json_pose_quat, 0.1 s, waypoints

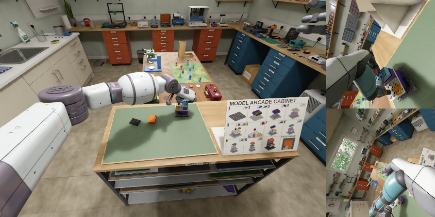R 519 -417 617, 72 69 -12, 61 -70 -38, 119, tips 21 -14 152, 30 130 154, 6 130 155. L 798 -206 99, 47 -8 -88, 8 100 -4, 13, tips 25 -34 134, 26 -80 136, 9 -55 79. Camera 141 -6 669, 72 -5 -69, -7 -100 0
{"right": {"position": [0.519, -0.417, 0.617], "rotation": [0.363, -0.735, -0.138, -0.556], "gripper": 0.119, "thumb": [0.021, -0.014, 0.152], "index": [0.030, 0.130, 0.154], "middle": [0.006, 0.130, 0.155]}, "left": {"position": [0.798, -0.206, 0.099], "rotation": [0.246, 0.036, 0.968, -0.030], "gripper": 0.013, "thumb": [0.025, -0.034, 0.134], "index": [0.026, -0.080, 0.136], "middle": [0.009, -0.055, 0.079]}}

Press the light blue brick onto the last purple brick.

{"right": {"rotation": [0.362, -0.735, -0.138, -0.557]}, "left": {"position": [0.797, -0.206, 0.095], "rotation": [0.251, 0.038, 0.967, -0.035], "gripper": 0.000, "thumb": [0.027, -0.054, 0.125], "index": [0.030, -0.060, 0.125]}}
